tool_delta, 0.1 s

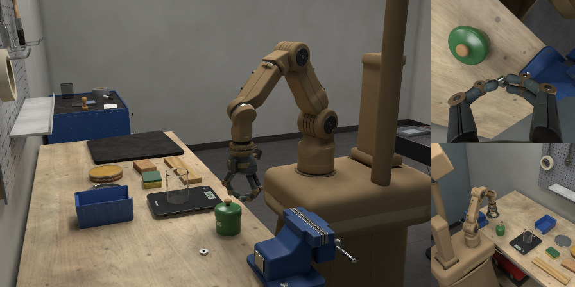R 57 454 1014, 0 100 0, 84 0 -54, 11, tips 0 -14 108, 10 11 109, -10 10 109. Camera 580, -1 29 96, 100 2 0

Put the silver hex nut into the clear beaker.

R515460480500501517489t500503499i500497498m500497499
